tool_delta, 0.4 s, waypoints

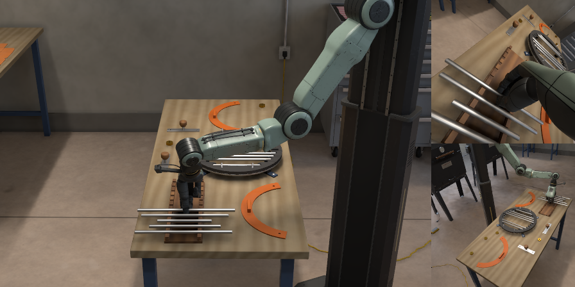R -101 1108 1707, 0 98 -21, 1 21 98, 6, tips 20 44 149, 30 70 149, 8 70 150, -13 49 72. Base. Camera 1140, 0 45 89, 100 0 0

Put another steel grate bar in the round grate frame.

R499498451501500500494t503525490i498490496m499489495r500502496 B500500500
